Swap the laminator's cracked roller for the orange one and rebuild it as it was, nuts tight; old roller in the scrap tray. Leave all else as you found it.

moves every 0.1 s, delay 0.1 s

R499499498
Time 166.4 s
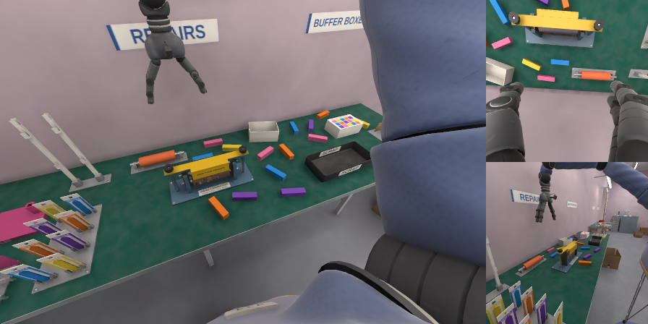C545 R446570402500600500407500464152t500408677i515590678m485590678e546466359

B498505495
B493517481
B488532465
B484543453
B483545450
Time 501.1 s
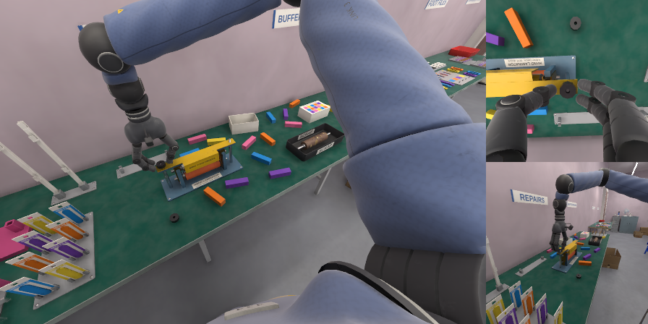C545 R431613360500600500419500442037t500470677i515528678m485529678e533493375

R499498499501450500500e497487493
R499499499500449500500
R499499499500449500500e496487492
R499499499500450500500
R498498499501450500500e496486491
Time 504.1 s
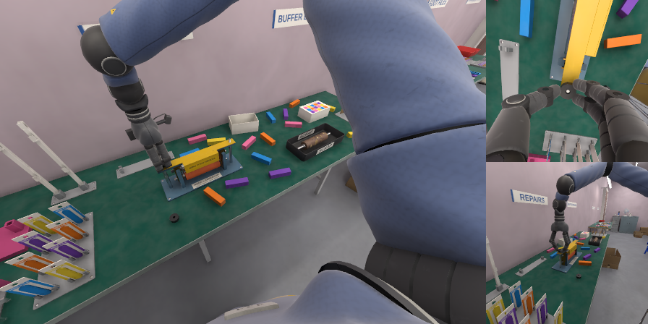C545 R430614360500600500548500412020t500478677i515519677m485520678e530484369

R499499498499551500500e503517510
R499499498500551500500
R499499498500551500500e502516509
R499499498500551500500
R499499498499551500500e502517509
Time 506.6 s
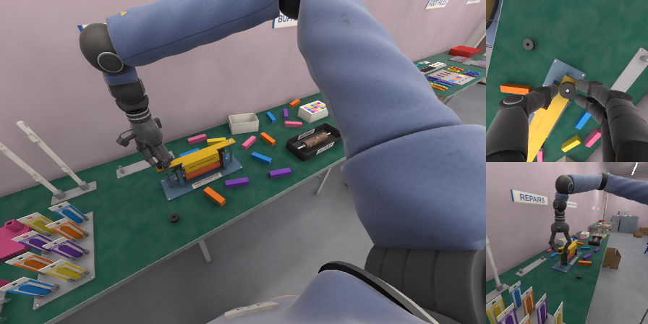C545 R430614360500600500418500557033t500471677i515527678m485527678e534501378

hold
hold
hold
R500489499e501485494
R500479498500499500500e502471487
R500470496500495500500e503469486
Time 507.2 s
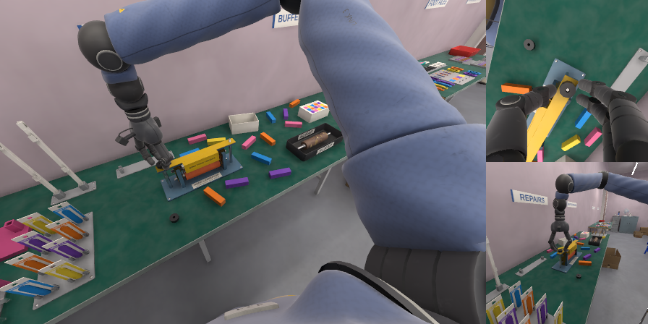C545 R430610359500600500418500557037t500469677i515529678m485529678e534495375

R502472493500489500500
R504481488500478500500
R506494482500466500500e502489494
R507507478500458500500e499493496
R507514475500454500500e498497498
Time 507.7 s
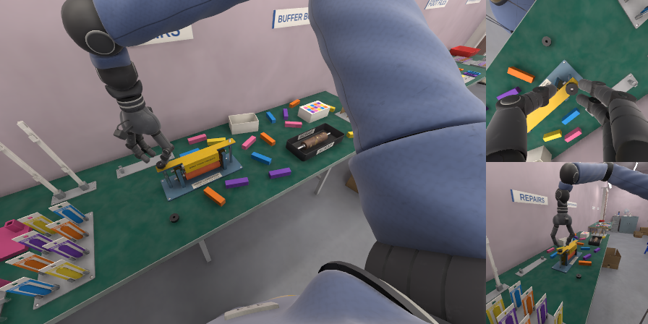C545 R433604353500600500401500514037t500469677i515529678m485529678e536486371

R509520474500453500500e496501499
R509521474500453500500e495501499
R509520474500452500500e496510505
R509520474500452500500
R508521475500452500500
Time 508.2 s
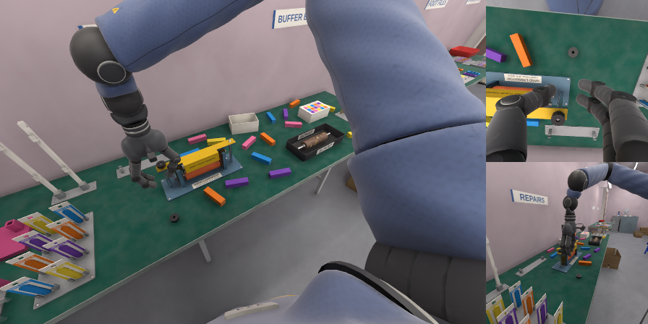C545 R438615340500600500426500433037t500469677i515529678m485529678e533488372

R508521475500452500500
R508523475500452500500e490504500
R508526475500454500500e487505500
R507532478500461500500e485512503
R506535483500470501500
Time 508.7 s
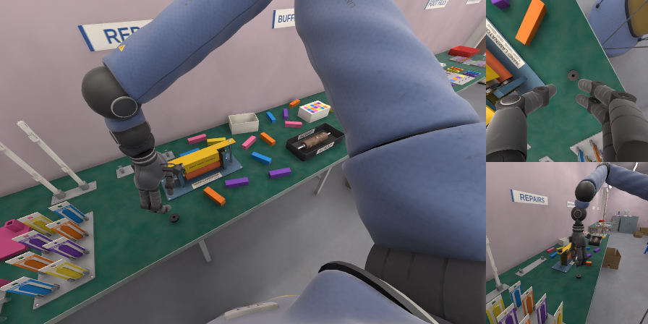C545 R442629328500600500499500400037t500469677i515529678m485529678e526490372

R503531490500481501500
R502521496500492500500
R500511498500498500500
hold
hold
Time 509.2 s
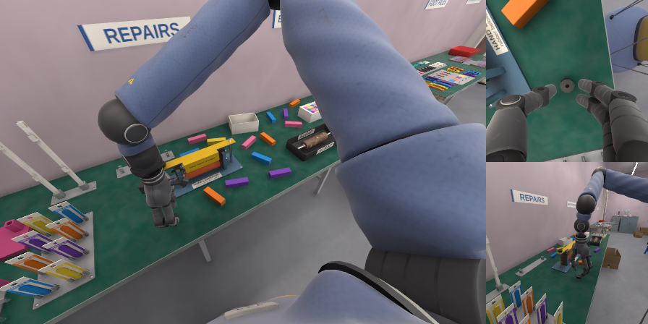C545 R443639326500600500517500401037t500469677i515529678m485529678e522497374

hold
hold
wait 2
R499507499
R499514500
R499517500e494512504
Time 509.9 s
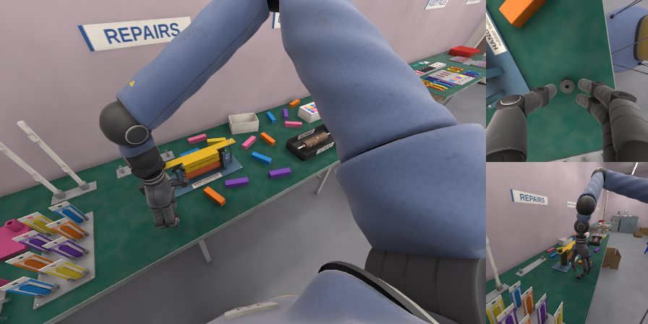C545 R443642326500600500517500401037t500469677i515529678m485529678e521500375

R499515499
R499508498
hold
R500499500
Rt500509500i500492500m500491500
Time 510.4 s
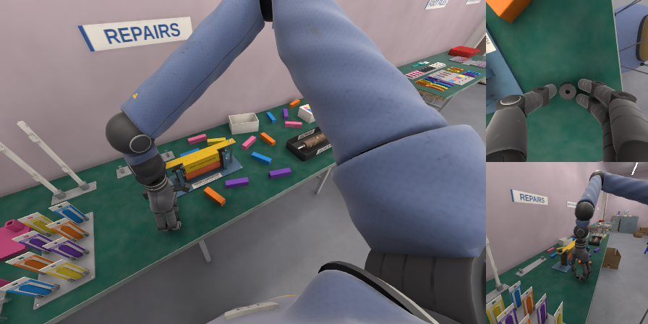C545 R443647326500600500517500401037t500469677i515529678m485529678e519502376

Rt500503500i500499500m500498500
Rt500509497i500494498m500493498
Rt500506500i500495500m500494500
Rt500504500i500496500m500495500
Rt500497501i500497501m500502501
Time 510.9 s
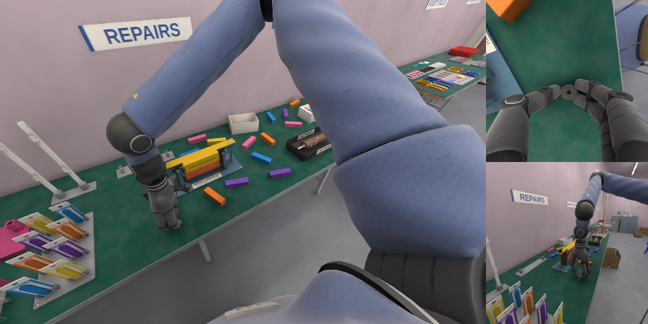C545 R443647326500600500517500401023t500477677i515522678m485522678e519502376

Rt500506497i500498499m500496498
Rt500515494i500492497m500490496
Rt500519493i500489496m500486495
Rt500513495i500491497m500489496
Rt500513495i500490497m500488496
hold
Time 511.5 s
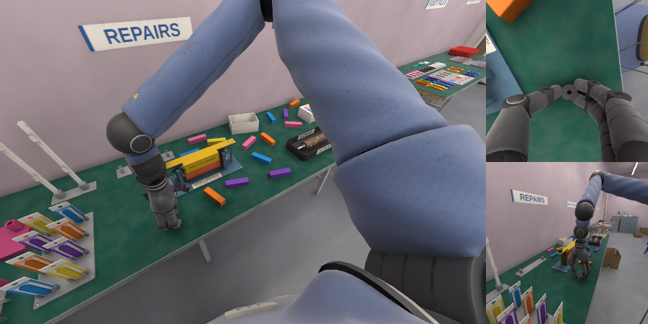C545 R443647326500600500517500401020t500479676i515522677m485522678e519502376

hold
R500488499
R501477501500498500500
R505466507500491500500
R510462513500483500500e529470493
R518464523501473500500m500487496
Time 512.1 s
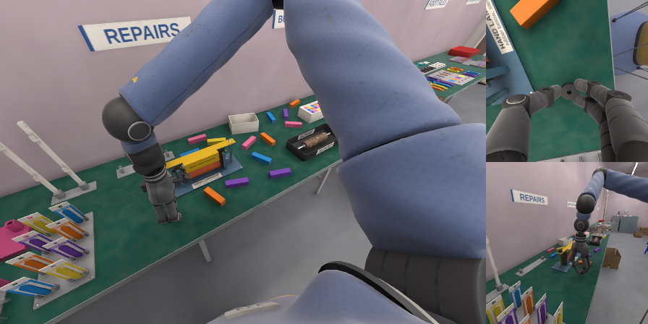C545 R445635329500600500529500404020t500479676i515522677m485522678e528493373

R523471531501465500500t500516494i500487496m500485495
R525477535500461500500t500518493i500486495m500484495e545481496
R524479535500461499500t500519492m500484494
R524480534501461499500i500486495
R524480533501461500500e538486493
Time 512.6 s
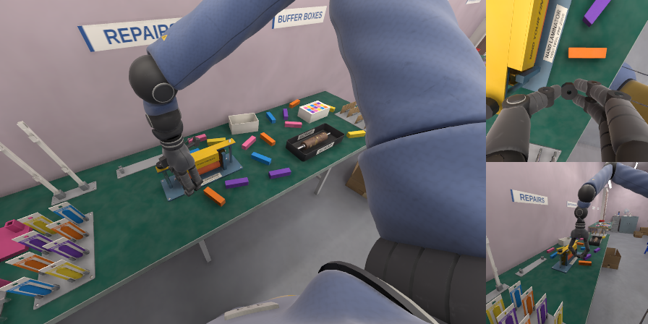C545 R458622347500600500582500443019t500480676i515521677m485521678e549482370

R525480533501461500500e538485491
R525480533501461500500e535486490
R525481533501461499500e532488490
R524481534501462499500e530488489
R524481533501462500500e528488488
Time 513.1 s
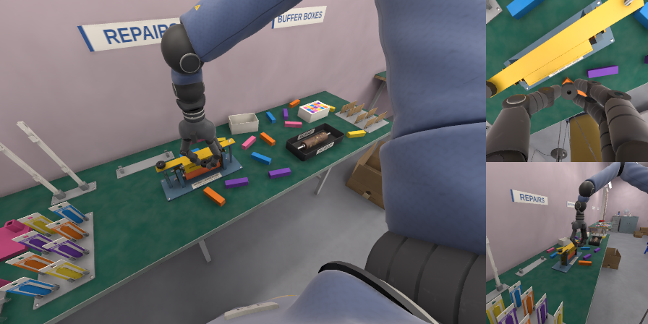C545 R471612365500600500599500511019t500480676i515521677m485521678e568474365

R524480533501462500500
R525479533501461500500
R525480533501461499500
R525481533501461499500e517489487
R523483532501463499500e520500495
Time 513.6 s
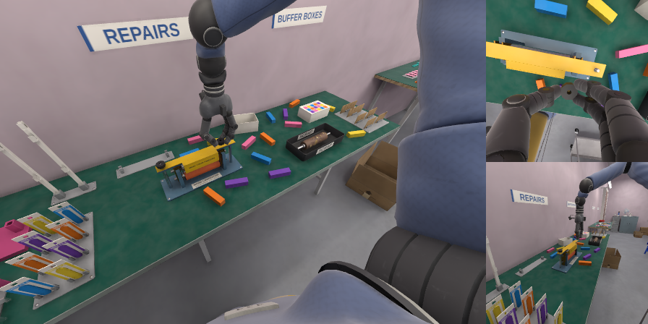C545 R484602383500600499569501572019t500480676i515521677m485521678e581468358

R522487530501464500500e527519508
R519500525501471500500e525532517
R514513518501479499500e517534519
R507520509501488499500e507528516
R501519503501495499500
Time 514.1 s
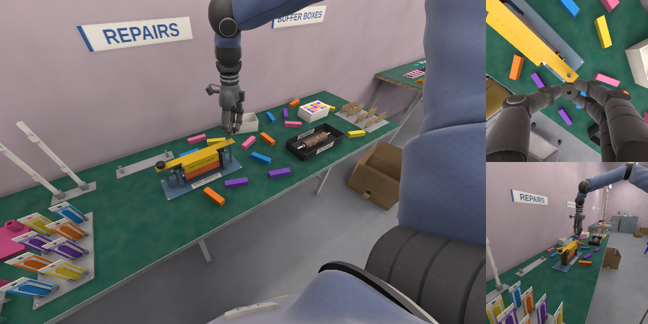C545 R493605395500600500530501595019t500480676i515521677m485521678e591480363

R499512499t500515494i500488495m500486495
R499504498t500512496i500490497m500489497
R500500498500500500500
hold
Rt500513495m500489496
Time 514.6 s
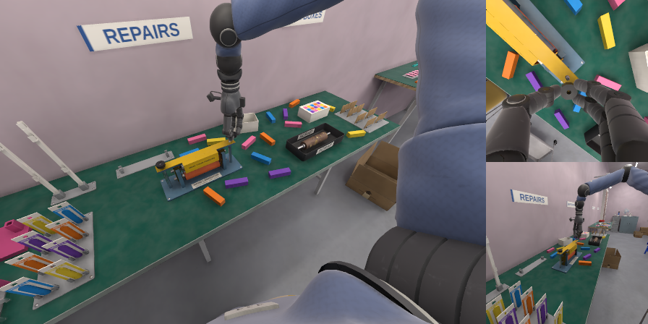C545 R493608395500600500529500596020t500479676i515521677m485521678e590482365

hold
hold
R494498500
R489499500
R488502500
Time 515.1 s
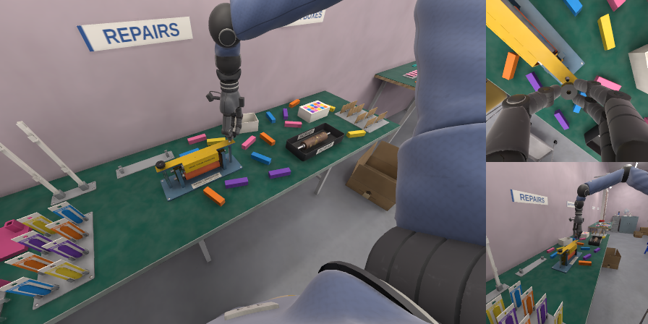C545 R491608395500600500529500596020t500479676i515521677m485521678e588482366

R491503500
hold
hold
R500498498
hold
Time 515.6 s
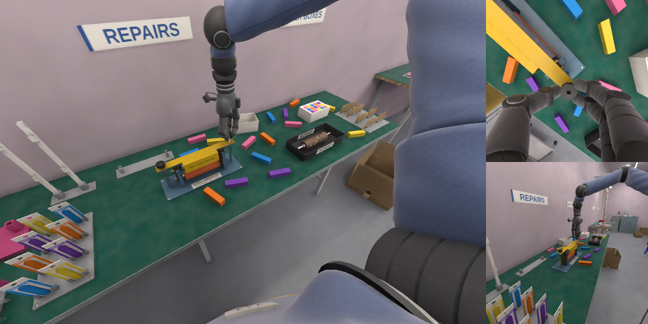C545 R489609396500600500529500596020t500479676i515521677m485521678e586482367

R499499499
R499501499
R499502499
R499502498
R500502498
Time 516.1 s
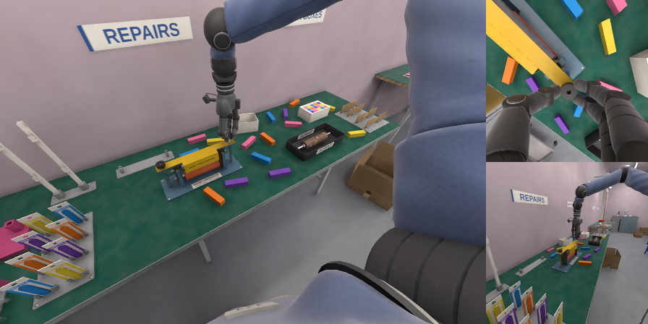C545 R489610396500600500529500596020t500479676i515521677m485521678e586483367

R500503499
R499504499
R499504499
R499504499
R500504499
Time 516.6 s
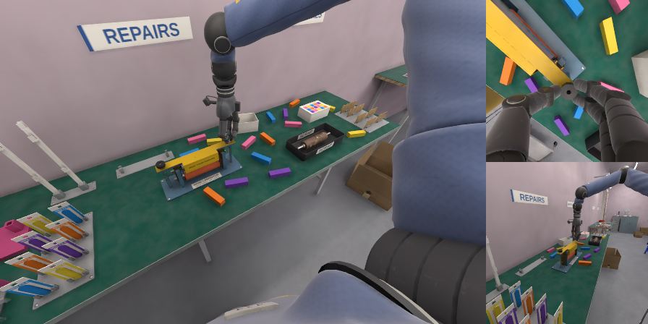C545 R489613396500600500529500596020t500479676i515521677m485521678e586485368

R499503499
R499498499t500517493i500489496m500488496
hold
hold
hold
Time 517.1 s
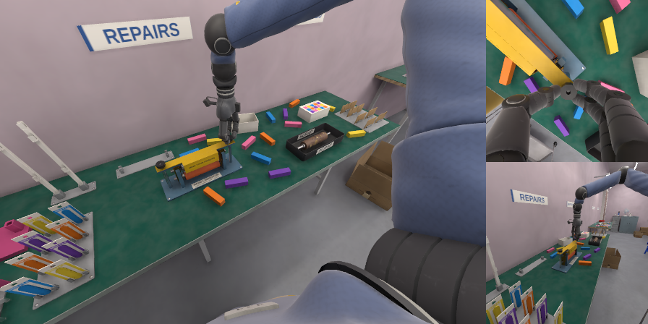C545 R489613396500600500529500596019t500479676i515520677m485521677e586485368

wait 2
R499499499500520500500t500519492i500488495m500486495
R499499499500540500500t500520492i500487495m500485495
R499499500500549500500e506513506
R499499500500550500500
R500499500500550500500e505512505
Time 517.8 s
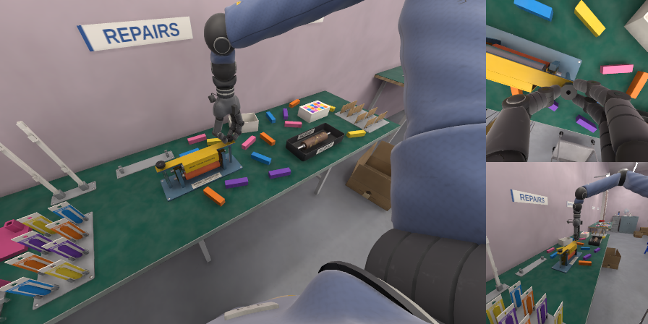C545 R489613396500600500580500559019t500479676i515520677m485520677e587489370

R500499500500550500500
R500499500500550500500e506512505
R500499500500549500500
R501499500500549500500e505511504
R501499500500550500500
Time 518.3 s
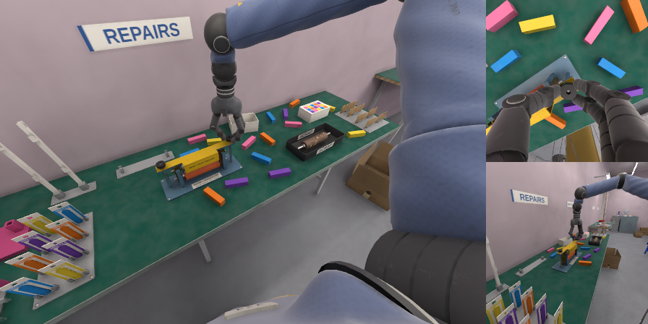C545 R489613396500600500597500474019t500478676i515520677m485520677e590494372

R500499499500550500500
R501499499500550500500e504510504
R501499499500550500500
R500499499500550500500
R500499498500550500500e503510503
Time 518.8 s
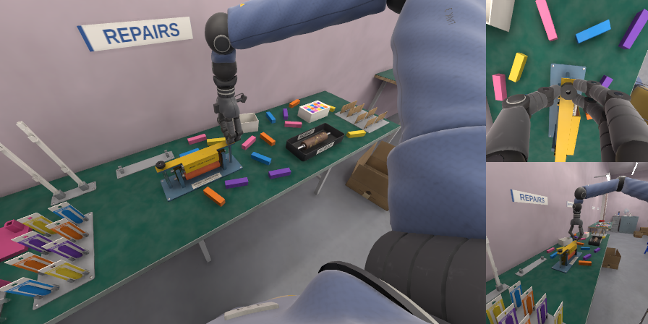C545 R489614397500600500539500408019t500479676i515520677m485520677e592500374

R500499498500550500500
R500499498500549500500
R500499498500550500500e502511504
R500499498500550500500
R500499498500550500500e501508503
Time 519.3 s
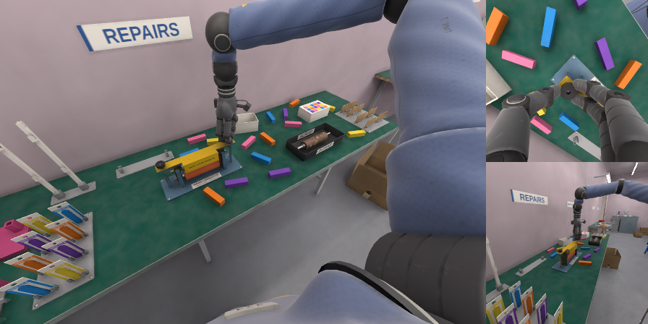C545 R489614397500600500451500413019t500478676i515520677m485520677e593504376

R500499498500550500500
R499499498500549500500
R499499498499547500500e503508502
R499499498499546500500e500500500
R499499498500546500500e498491497
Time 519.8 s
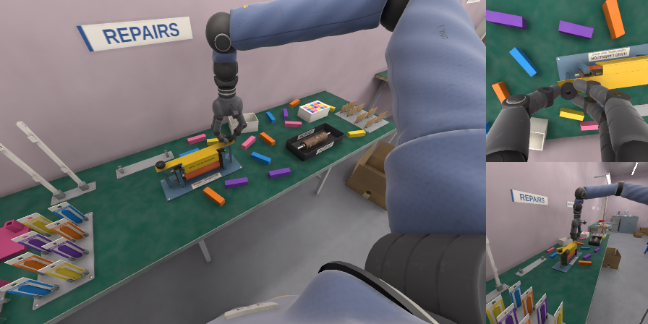C545 R490614396500600500402500482019t500479676i515520677m485520677e593506376

R499499498500546500500
R499499498500546500500e501504501
R499499499500548500500
R498499499500549500500t500517493i500490497m500488496e501508503
R498499499500550500500t500507498i500496499m500495499
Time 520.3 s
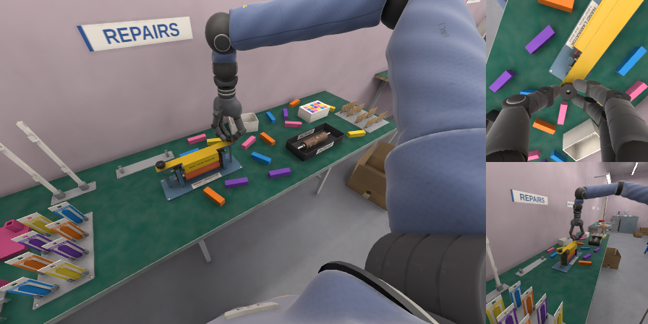C545 R490614396500600500422500563019t500478676i515520677m485520677e593507377

R499499499500550500500t500499500i500501500m500501500e502510503
R499499499500541500500t500498500i500502500m500502500
R499499499500522500500t500498500i500503500m500503500
Rt500497500i500504500m500504500
Rt500494499i500507500m500506500
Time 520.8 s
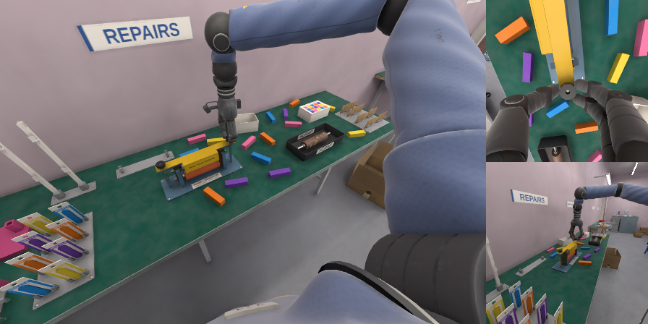C545 R489614396500600500468500595026t500474677i515523677m485523678e593509377

Rt500494499i500505500
R500498499500492500500t500496500i500504501m500504500
R500497499500474500500e501495498
R500496499500459500500t500500501
R499495499500452500500
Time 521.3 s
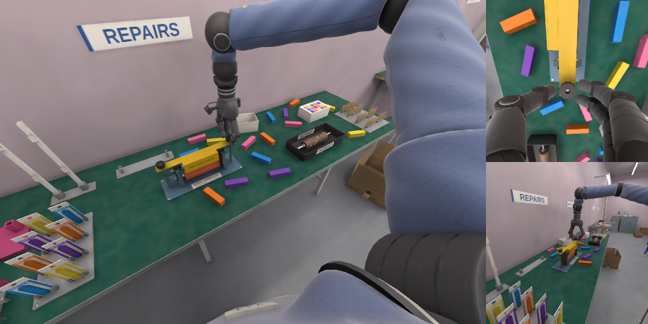C545 R490613396500600500439500579038t500469677i515529678m485529678e593507377

R500497499501452500500e499495498
R500498500501452500500
R500498499500451500500e499492497
R499498499500451500500
R499498500500451500500
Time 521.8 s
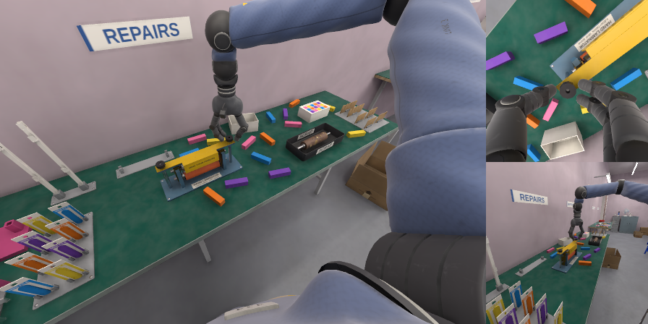C545 R490612396500600500400500503037t500469677i515529678m485529678e593503375

R500499500500451500500e499494498
R500499500501452500500
R499498499501451500500
R499498499500450500500e497494498
R498498499500449500500
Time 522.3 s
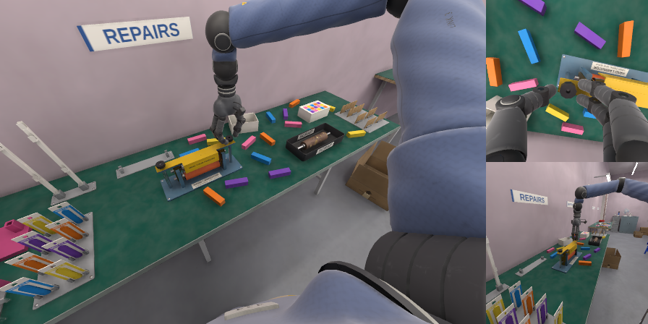C545 R490613396500600500436500423037t500469677i515529678m485529678e592499374

R498498499501449500500e496491497
R499499498501450500500
R499499499501450500500e497492497
R499499499500449500500
R499498499500449500500
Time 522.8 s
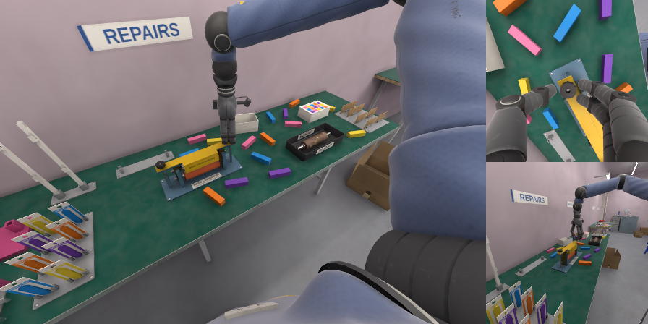C545 R489613397500600500523500403037t500469677i515529678m485529678e590494372

R499498498500450500500e497492497
R499498498501450500500
R499498498501449500500e496490496
R499499498501449500500
R500498499500449500500
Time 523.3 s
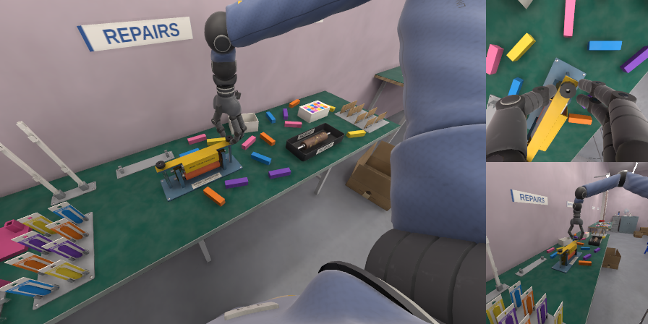C545 R489613396500600500592500460037t500469677i515529678m485529678e588489370

R500498498500450500500e496491496
R500499498500450500500
R499499498501449500500
R500499498501449500500e495491495
R500499498500449500500
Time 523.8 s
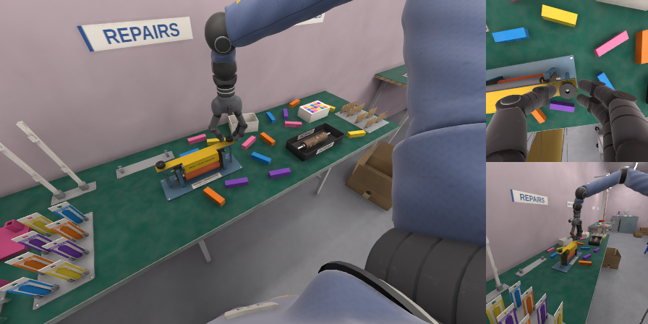C545 R489613396500600500588500548037t500469677i515529678m485529678e585483367

R500499498500450500500t500506500i500495500m500496500
R500500499500450500500t500512500i500488500m500489500e494491496
R500501499500450500500t500506498i500496499m500496499
R499499498500464500500t500501499i500497500m500498500
R501499499501484500500t500503499i500499500m500499500
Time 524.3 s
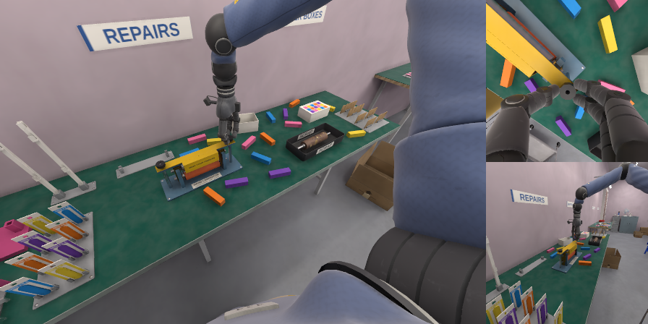C545 R489613396500600500522500598025t500475676i515522677m485523677e583478365

Rt500512497i500492498m500493498
Rt500519494i500487496m500487496
R499499499500501500500t500523491i500484494m500485495
R499499500500515500500e508517509
R499498500500534500500
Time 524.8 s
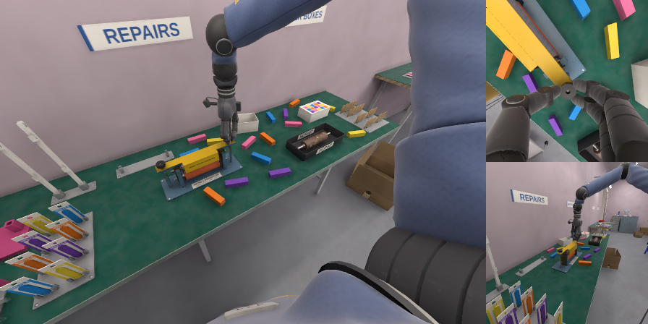C545 R489613396500600500525500597019t500478676i515520677m485520677e584480366

R500498500500546500500
R499499500500550500500
R499498500500552500500
R499498500500552500500
R500499500500552500500e504513506
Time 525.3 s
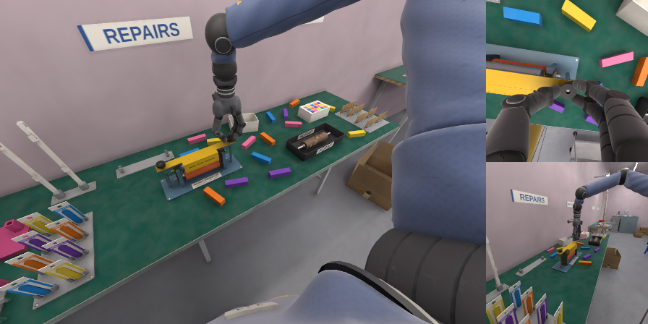C545 R489613396500600500590500543019t500478676i515520677m485520677e588488370

R500499500500551500500
R500498500500551500500
R500498500500551500500e504512505
R500499500500549500500
R500498499500546500500e501506503
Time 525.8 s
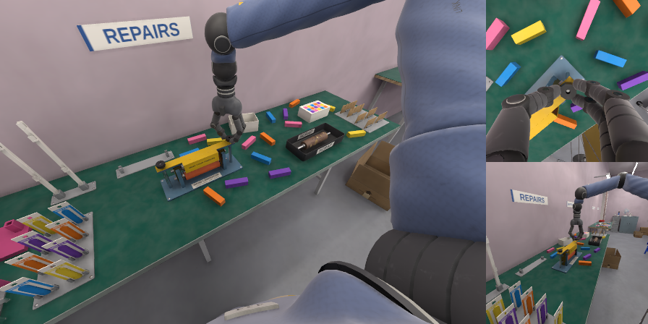C545 R489613396500600500589500455019t500478676i515520677m485520677e590493372

R500498499500546500500e500502501
R500499499500548500500
R501498499500550500500e503509503
R501498499500551500500
R500499499500551500500e503510504
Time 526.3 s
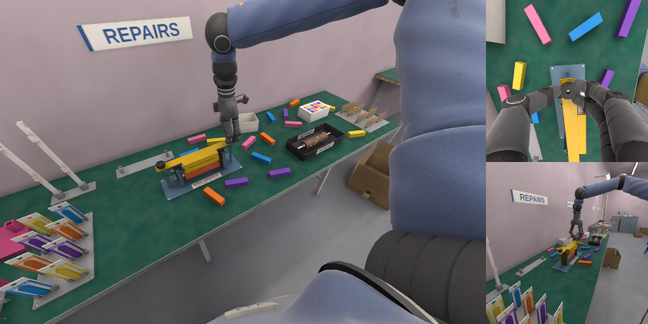C545 R489613397500600500522500402019t500478676i515520677m485520677e591496373

R500498499500551500500
R500498498500551500500
R500499498500551500500e503511504
R500498498500550500500
R500498498500551500500e502509503
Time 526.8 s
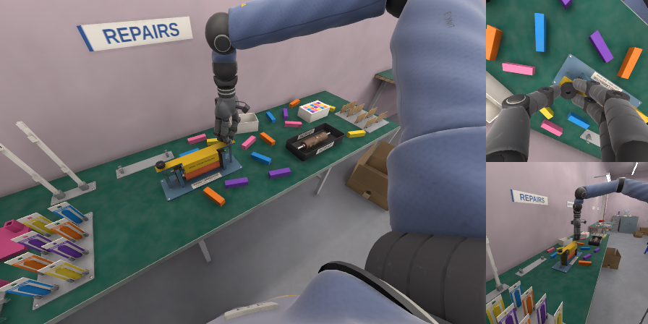C545 R490613396500600500435500424019t500478676i515520677m485520677e592501375

R500499498499550500500
R500498498500549500500e502509503
R499498498500548500500
R499498498500549500500e501509503
R499498498500549500500
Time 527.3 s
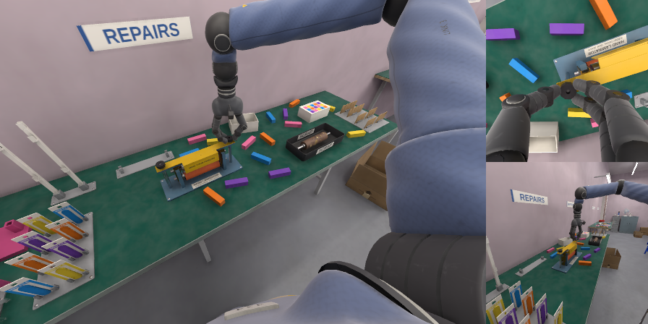C545 R490613396500600500400500494019t500478676i515520677m485520677e593504376

R499499498500548500500e503507502
R499498499500547500500
R499498499500547500500t500515495i500489497m500490497e500500500
R499499499500548500500t500504498i500497499m500497499
R499498499500548500500t500499500i500501500m500501500e502504501
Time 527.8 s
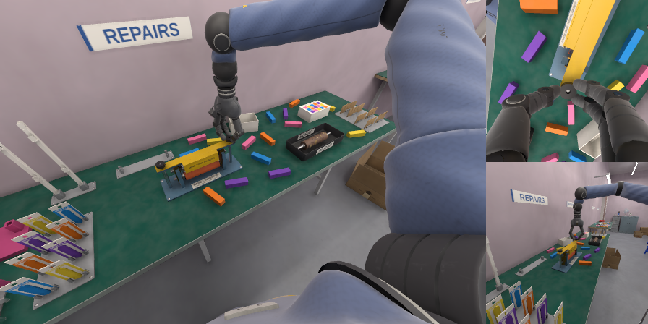C545 R490613396500600500437500578020t500478677i515520678m485520677e593507377

R499499499500537500500t500498500i500502500m500502500
R499499499500517500500t500497500i500503500m500503500
Rt500497500i500505500m500505500
R500498498500500500500t500494500i500507500m500506500
hold
